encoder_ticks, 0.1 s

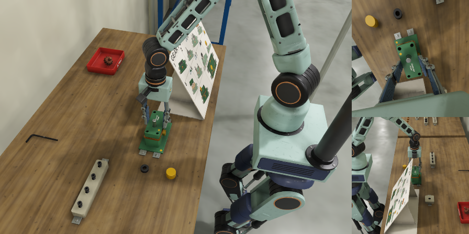R joints 27 27 39 120 -26 41 -60, 441 43 88, 1 0 -100, 100 -1 1, 52. Torso joints 408. Base. Camera 254 703 822, 12 -68 -72, -98 -21 3
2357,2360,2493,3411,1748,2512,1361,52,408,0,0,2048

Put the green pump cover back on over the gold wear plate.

2356,2361,2492,3410,1748,2512,1361,64,408,0,0,2048
